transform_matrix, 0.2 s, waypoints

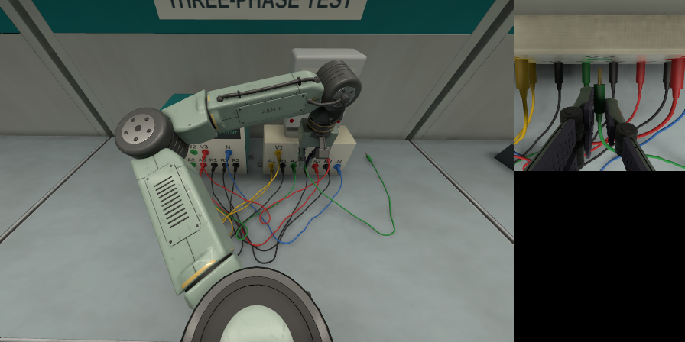R 634 -153 125, 21 0 -98, -3 -100 0, 11. Base. Head 0 46. Camera 236 0 488, 70 0 -72, 0 -100 0
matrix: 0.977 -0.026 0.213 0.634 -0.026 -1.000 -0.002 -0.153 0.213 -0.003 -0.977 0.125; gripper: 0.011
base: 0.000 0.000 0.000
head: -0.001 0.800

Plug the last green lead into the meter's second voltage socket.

matrix: 0.977 -0.026 0.212 0.642 -0.026 -1.000 -0.003 -0.154 0.212 -0.003 -0.977 0.125; gripper: 0.000
